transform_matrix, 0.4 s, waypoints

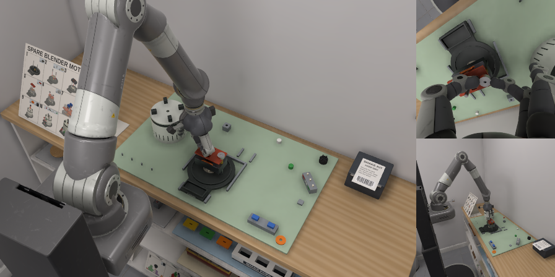R 518 -41 123, 5 -5 -100, 59 81 -1, 19, tips 0 -24 158, 30 100 175, 0 19 159, -30 99 175. Base. Camera -338 -505 1197, 61 31 -73, 43 -90 -2
matrix: -0.805 0.592 0.051 0.518 0.590 0.806 -0.050 -0.041 -0.070 -0.010 -0.997 0.123; gripper: 0.019; thumb: 0.000 -0.024 0.158; index: 0.030 0.100 0.175; middle: 0.000 0.019 0.159; ring: -0.030 0.099 0.175
base: 0.000 0.000 0.000

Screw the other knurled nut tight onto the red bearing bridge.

matrix: -0.810 0.583 0.058 0.518 0.582 0.812 -0.041 -0.041 -0.071 0.001 -0.997 0.121; gripper: 0.005; thumb: 0.000 -0.019 0.155; index: 0.030 0.099 0.175; middle: 0.000 0.010 0.155
